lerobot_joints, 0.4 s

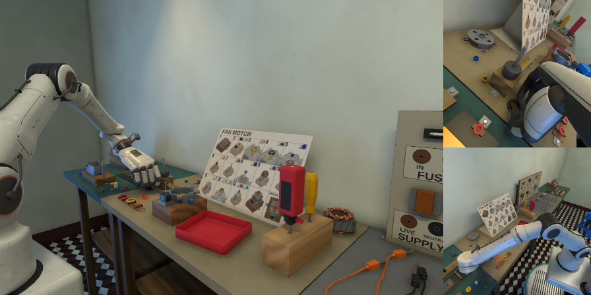R joints -36 45 75 -66 96 110, 654 244 4, 14 -3 -99, 5 -100 3, 12, tips 25 43 155, 25 91 157, 9 62 105, -14 57 94, -30 55 84. Torso joints 399. Base. Camera -56 -627 366, 81 56 -17, 57 -82 -1
{"j1.pos": -35.7, "j2.pos": 45.3, "j3.pos": 75.0, "j4.pos": -65.6, "j5.pos": 96.0, "j6.pos": 109.7, "grip.pos": 8, "thumb_x.pos": 24.6, "thumb_y.pos": 43.2, "thumb_z.pos": 154.7, "index_x.pos": 24.6, "index_y.pos": 90.6, "index_z.pos": 156.7, "middle_x.pos": 8.6, "middle_y.pos": 61.5, "middle_z.pos": 105.4, "ring_x.pos": -14.1, "ring_y.pos": 57.0, "ring_z.pos": 94.2, "little_x.pos": -30.5, "little_y.pos": 55.5, "little_z.pos": 84.4, "t1.pos": 398.6, "forward.pos": 0.0, "left.pos": 0.0, "turn_left.pos": 0.0}

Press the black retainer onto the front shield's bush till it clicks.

{"j1.pos": -35.8, "j2.pos": 45.2, "j3.pos": 75.1, "j4.pos": -65.5, "j5.pos": 95.8, "j6.pos": 109.8, "grip.pos": 2, "thumb_x.pos": 24.6, "thumb_y.pos": 50.2, "thumb_z.pos": 154.7, "index_x.pos": 25.6, "index_y.pos": 85.6, "index_z.pos": 156.7, "middle_x.pos": 8.5, "middle_y.pos": 61.8, "middle_z.pos": 105.8, "ring_x.pos": -14.2, "ring_y.pos": 57.0, "ring_z.pos": 94.4, "little_x.pos": -30.2, "little_y.pos": 55.5, "little_z.pos": 84.3, "t1.pos": 398.6, "forward.pos": 0.0, "left.pos": 0.1, "turn_left.pos": 0.0}
